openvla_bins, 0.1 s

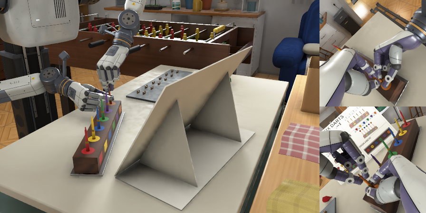R -168 -29 1016, 95 18 27, 18 39 -90, 0, tips 15 37 124, 17 54 126, 7 44 67, -10 41 59, -22 41 54. L -167 -62 1001, 1 92 39, 53 -33 78, 0, tips 15 -38 125, 16 -55 126, 6 -44 66, -10 -42 58, -21 -41 53. Base. Camera 448, 0 -92 -40

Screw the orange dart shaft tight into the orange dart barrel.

128 128 128 128 128 128 1 128 128 128 128 128 128 128 128 128 128 128 128 128 128 128 128 129 129 129 134 129 0 128 128 128 128 128 128 128 128 128 128 128 128 128 128 128 128 128 128
